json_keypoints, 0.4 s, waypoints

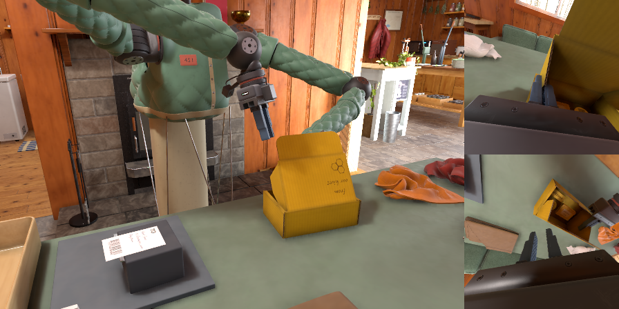R 746 -92 254, 32 13 -94, -53 84 -7, 19. L 803 119 102, 98 -17 -11, -17 -98 5, 2. Base. Camera 1364 -546 470, -82 47 -33, 50 87 -1
{"right": {"points": [707.0, -106.8, 366.2, 756.1, -108.2, 255.0, 735.1, -75.1, 252.3]}, "left": {"points": [685.5, 139.7, 115.9, 801.0, 107.9, 102.8, 804.7, 129.7, 101.7]}, "base": [0.0, 0.0, 0.000]}

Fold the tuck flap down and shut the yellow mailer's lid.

{"right": {"points": [748.9, -79.1, 370.0, 787.4, -80.7, 253.2, 746.8, -44.7, 251.9]}, "left": {"points": [685.6, 139.5, 115.3, 801.4, 109.0, 102.7, 804.8, 128.7, 101.7]}}
